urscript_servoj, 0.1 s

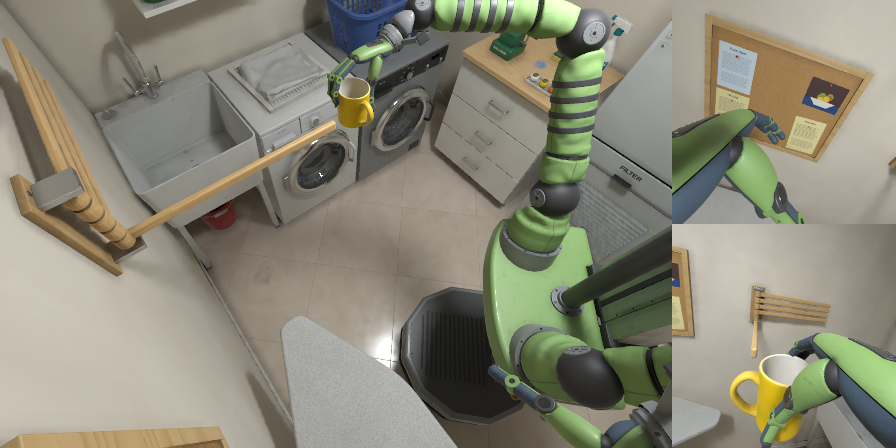R joints 67 14 69 88 -159 -46 143, 634 -289 1416, 16 53 -83, 88 31 37, 86, tips 15 -8 143, 23 95 142, 6 92 143. L joints 27 -42 17 114 -22 41 74, 406 378 1542, 73 -22 -64, -36 -93 -9, 118, tips 15 27 141, 23 -110 144, 6 -110 144. Torso joints 575. Camera 570 398 2012, 9 -49 -87, -99 -15 -1
servoj([1.1746, 0.2428, 1.2047, 1.5299, -2.7712, -0.7963, 2.4923]) # right
rq_move(69) # right
set_thumb([0.015, -0.008, 0.143]) # right
set_index([0.023, 0.095, 0.142]) # right
set_middle([0.006, 0.092, 0.143]) # right
servoj([0.4667, -0.7347, 0.3016, 1.9826, -0.3782, 0.7114, 1.2894]) # left
rq_move(0) # left
set_thumb([0.015, 0.027, 0.141]) # left
set_index([0.023, -0.110, 0.144]) # left
set_middle([0.006, -0.110, 0.144]) # left
set_torso([0.575])

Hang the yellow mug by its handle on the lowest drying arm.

servoj([0.9572, 0.3139, 1.0897, 1.4330, -2.8927, -0.7862, 2.5967]) # right
rq_move(100) # right
set_thumb([0.016, 0.023, 0.145]) # right
set_index([0.021, 0.068, 0.141]) # right
set_middle([0.006, 0.073, 0.138]) # right
